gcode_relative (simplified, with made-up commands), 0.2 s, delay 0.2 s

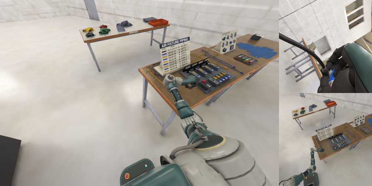R 405 -610 1050, -51 -59 -62, 2 -73 68, 2, tips 18 35 106, 19 60 108, 6 43 68, -9 40 61, -19 36 57. Base. Head -23 50. Camera 124 -35 1561, 59 -24 -77, -39 -92 0

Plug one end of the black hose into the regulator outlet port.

G91 G1 X7.9 Y-6.7 Z20.1 A-6.8 B-2.3 C-1.2 S0.0
